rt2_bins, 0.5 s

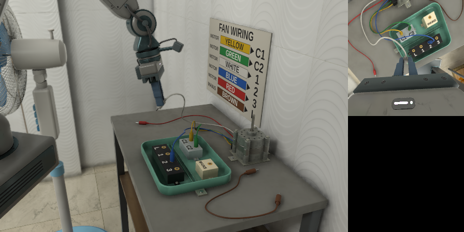R 363 -358 168, -1 -23 -97, -99 -15 4, 11. Base. Camera -452 -598 491, 89 22 -40, 24 -97 0

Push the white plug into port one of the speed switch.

0 84 108 104 60 115 123 254 128 128 128
